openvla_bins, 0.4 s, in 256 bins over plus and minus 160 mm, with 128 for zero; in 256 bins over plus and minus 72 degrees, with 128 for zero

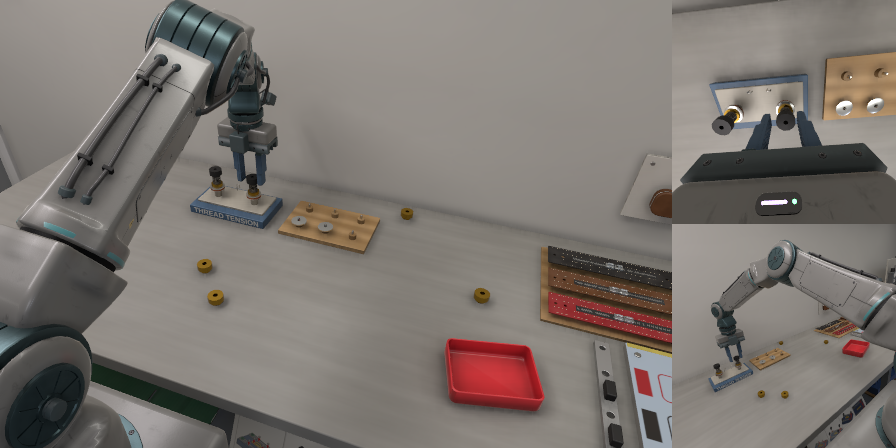R -181 -101 1025, -3 81 58, 94 22 -26, 36. Base. Camera 1435, 3 -81 -58

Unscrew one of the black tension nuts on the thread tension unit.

129 128 127 126 198 177 84 128 128 128
